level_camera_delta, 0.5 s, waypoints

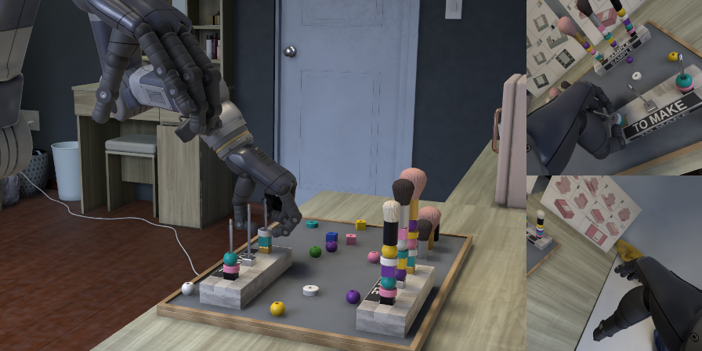R -102 100 703, 0 100 0, 92 0 -38, 96, tips 15 -12 123, 21 106 124, 4 106 125, -13 107 122, -28 104 102. L 7 336 1073, 0 100 0, -93 0 36, 10, tips 17 -28 106, 18 -63 108, 6 -44 67, -10 -42 60, -21 -41 54. Base. Camera 1198, 0 22 98, 100 -1 0

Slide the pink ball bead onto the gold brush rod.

R500500500 L506449501500500500507t500504500i499493500m500500505r500500503l500500503 B500500500
